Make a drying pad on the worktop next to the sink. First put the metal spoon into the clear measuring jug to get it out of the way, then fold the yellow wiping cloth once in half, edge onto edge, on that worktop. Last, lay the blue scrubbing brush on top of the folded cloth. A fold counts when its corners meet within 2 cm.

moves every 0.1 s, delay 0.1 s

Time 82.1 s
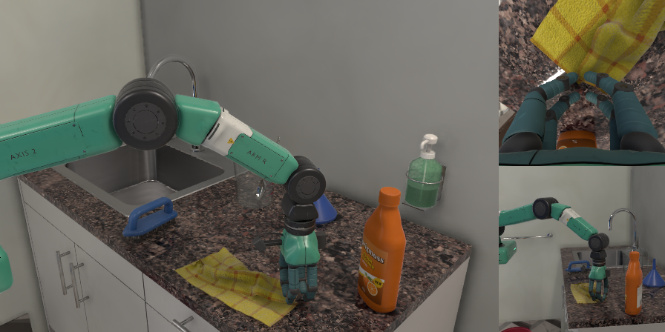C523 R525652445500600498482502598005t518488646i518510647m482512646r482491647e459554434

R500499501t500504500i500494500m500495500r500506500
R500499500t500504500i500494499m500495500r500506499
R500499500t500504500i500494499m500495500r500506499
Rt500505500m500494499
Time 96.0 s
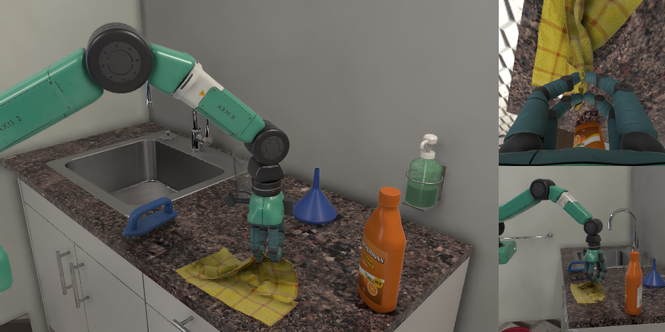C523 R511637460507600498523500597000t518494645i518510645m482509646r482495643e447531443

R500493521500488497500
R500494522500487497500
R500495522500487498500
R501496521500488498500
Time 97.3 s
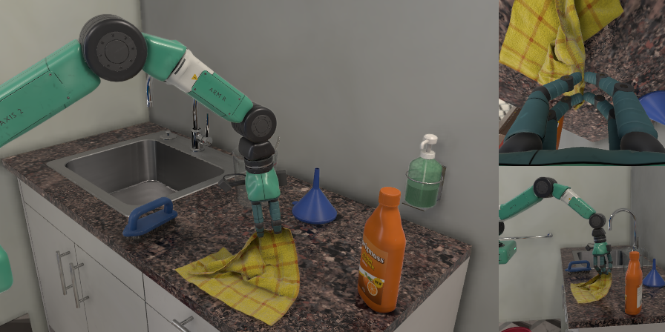C523 R512634476513599501492500600000t518494645i518510645m482509646r482495643e445532450

R507516501500499505500
R506517500499500505500
R505517498499501505500
R505516497500502505500
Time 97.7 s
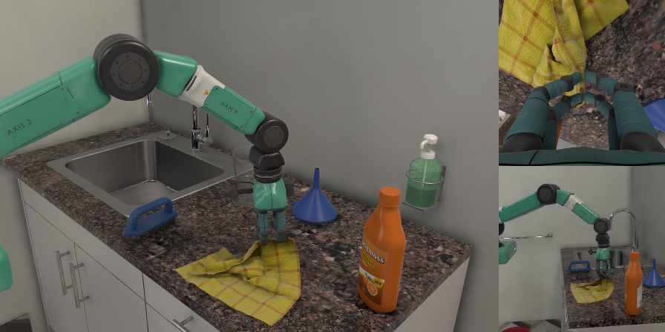C523 R514641476505600500492500600000t518494645i518510645m482509646r482495643e450541451

R505515495500503504500
R504513495500503504500
R502508497
hold
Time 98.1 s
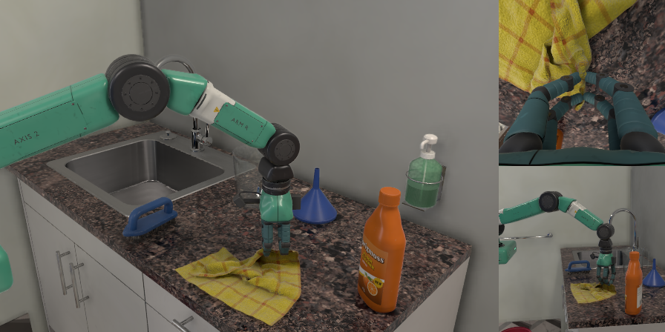C523 R516646474500600500496500600000t518494645i518510645m482509646r482495643e453549450

hold
hold
R501497493500502500500
R502495486500504500500
R503493481500505500500
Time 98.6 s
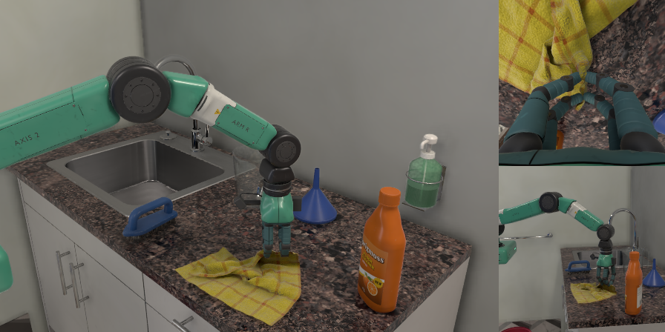C523 R516645472500600500498500600000t518494645i518510645m482509646r482495643e453547448

R502493479499506500500
R501494478498509500500
R500496478497512501500
R499497477496514501500
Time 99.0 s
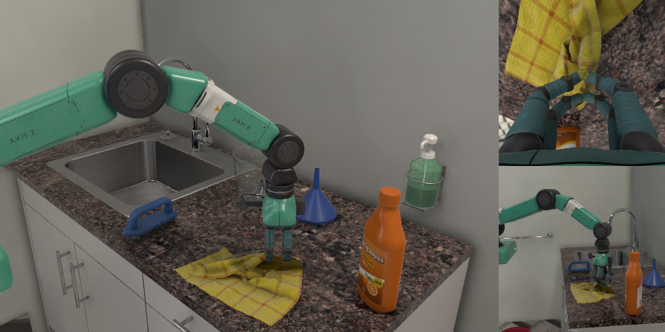C523 R517643463500600499509501600000t518494645i518510645m482509646r482495643e453544444

R497499476496514500500
R495500477496514501500
R494501477496514501500
R494502478496514501500
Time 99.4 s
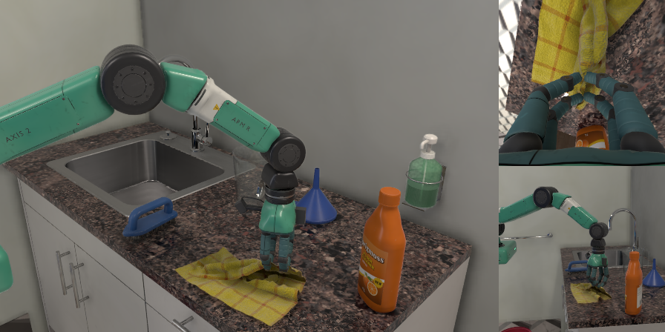C523 R515642453498600493529507595000t518494645i518510645m482509646r482495643e453542440

R494502480497512501500
R494502484497510501500
R496502488498507501500
R498502494499504501500
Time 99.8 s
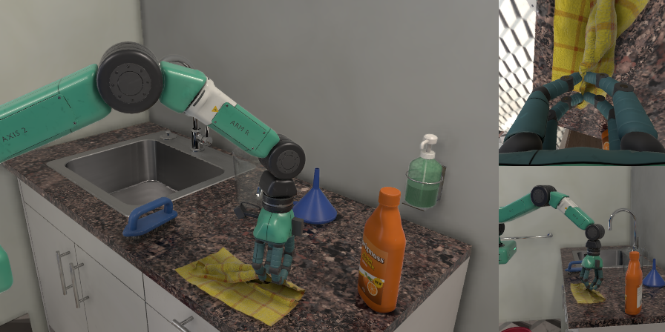C523 R513643445495599489545512589000t518494645i518510645m482509646r482495643e454540437

hold
hold
hold
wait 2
R498501497499502500500
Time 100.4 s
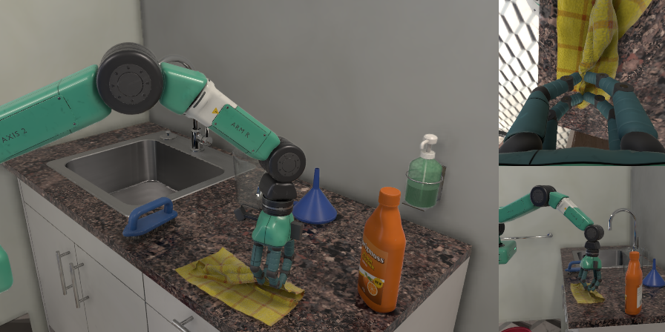C523 R512643444494599489547512588000t518494645i518510645m482509646r482495643e454541437

R495501493499504500500
R493502488499507501500
R491503484498509501500
R490504483498510502500
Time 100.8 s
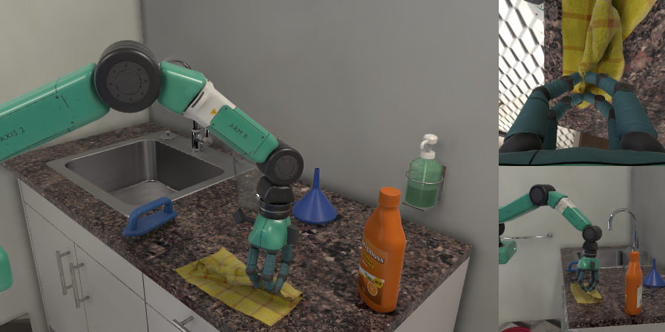C523 R509644440492599488554515583000t518494645i518510645m482509646r482495643e454539435

R490503484498509502500
R492502488498507501500
R495502491499505500500
hold
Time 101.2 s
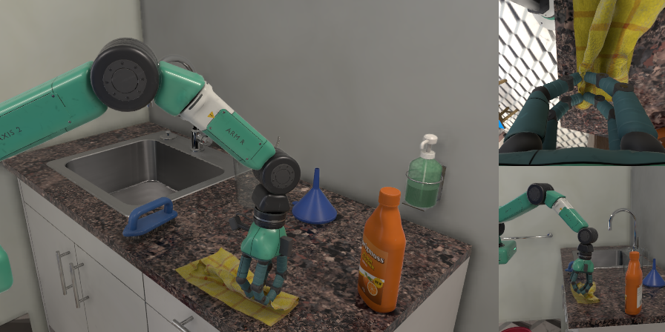C523 R506645434489599487563517576000t518494645i518510645m482509646r482495643e453538432

hold
R500500500
hold
R499501500
R498504498498500502500
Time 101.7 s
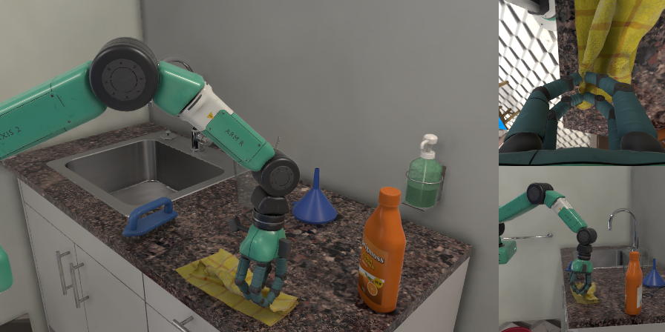C523 R506646434489599487563517576000t518494645i518510645m482509646r482495643e453538432

R496507497497500503500
R496510498496500503500
R497510499496500502500
R499510501497500502500
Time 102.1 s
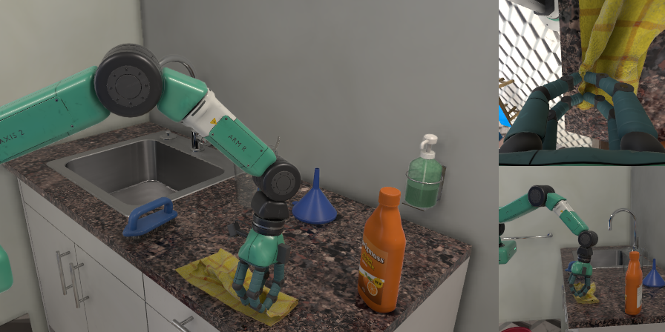C523 R504649433485597482562524575000t518494645i518510645m482509646r482495643e455542433

R501508503
R503507505499500501500
R503506505
hold
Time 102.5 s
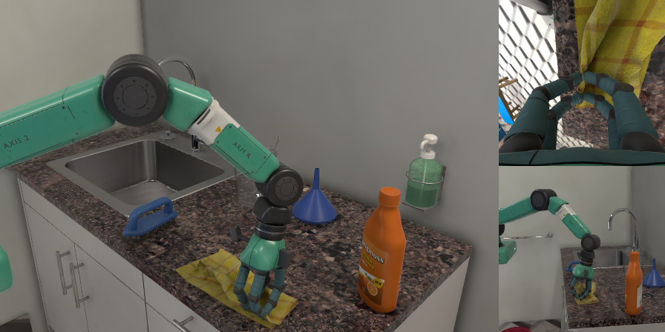C523 R505652434484597480562526574000t518494645i518510645m482509646r482495643e456546435

R500501501
hold
hold
Rt500491501i500498501m500499501r500491504
Rt500480502r500486503
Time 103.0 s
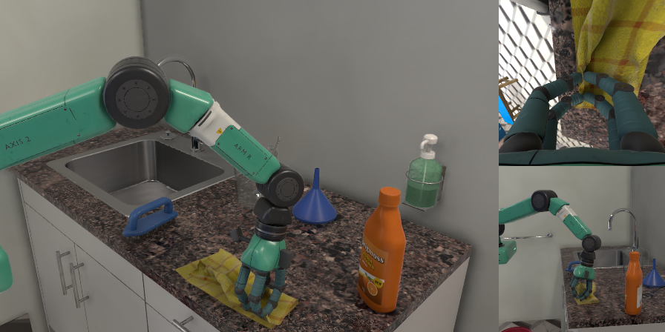C523 R505653435484597480562526574000t518494645i518510645m482509646r482495643e456546435

Rt500479502r500486503
Rt500484501r500487501
Rr500487501
Rr500489501
